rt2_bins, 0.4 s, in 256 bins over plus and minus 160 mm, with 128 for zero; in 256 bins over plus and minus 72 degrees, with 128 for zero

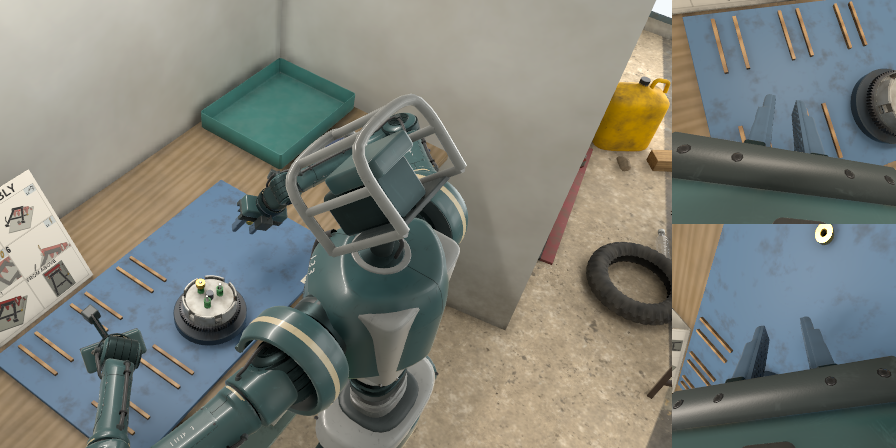R 490 -202 945, 49 11 -86, -56 -72 -41, 37. L 457 263 997, 59 -30 -75, -44 -90 1, 21. Base. Camera -285 737 2233, 34 -61 -72, -82 -56 9

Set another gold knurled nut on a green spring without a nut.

0 138 76 111 85 115 186 170 128 128 128 128 128 128 207 128 128 128
